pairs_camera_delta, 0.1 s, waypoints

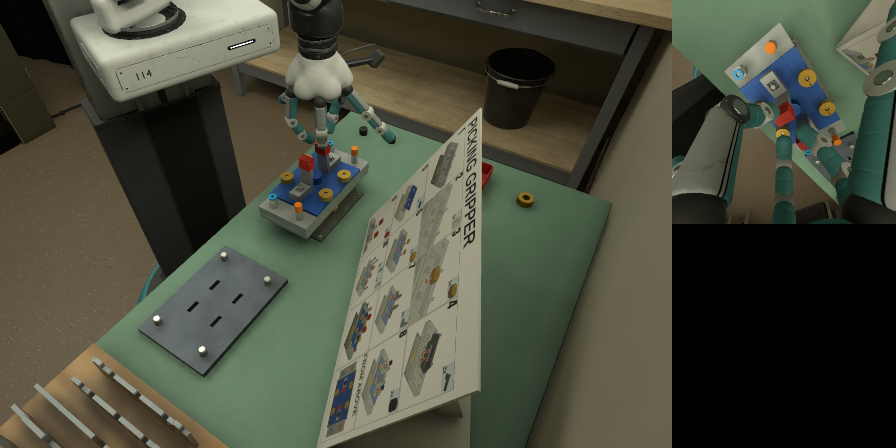R -24 -158 803, 2 68 73, -55 62 -56, 26, tips 0 -21 147, 112 -36 130, 12 17 147, -12 17 147, -111 -36 131. Base. Camera 636, -2 -68 -73

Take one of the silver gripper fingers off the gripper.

position x=+0 y=+2 z=+2 rotation rx=+0.2 ry=-0.2 rz=+0.0 grip=-1 thumb thumb_x=+0 thumb_y=+0 thumb_z=-1 index index_x=+1 index_y=+0 index_z=-1 middle middle_x=+0 middle_y=-1 middle_z=+0 ring ring_x=+0 ring_y=+0 ring_z=-1 little little_x=-2 little_y=-1 little_z=-3 | base forward=+0 left=+0 turn_left=+0.0
